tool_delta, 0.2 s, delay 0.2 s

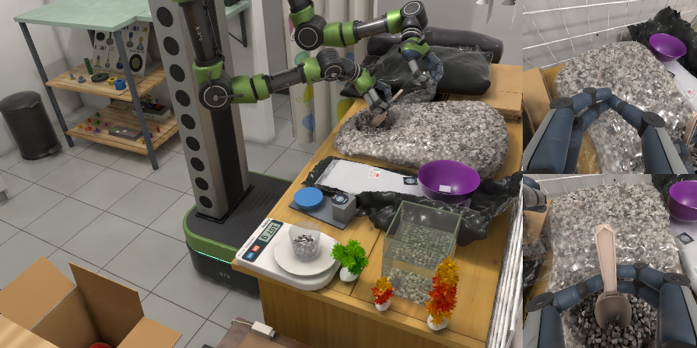R 326 706 1274, 66 65 -38, -49 -1 -87, 11, tips 0 -14 128, 12 14 130, -12 14 130. L 455 649 1305, 36 61 -70, -89 0 -46, 0, tips 0 3 143, 12 -6 142, -12 -5 149. Base. Camera 1504, -6 58 81, 99 10 0

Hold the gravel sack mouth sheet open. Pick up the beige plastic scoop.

R523501493500475500489t500513492i500490495m500489494 L500499499500500500500t500483491i500501500m500522488 B500500500
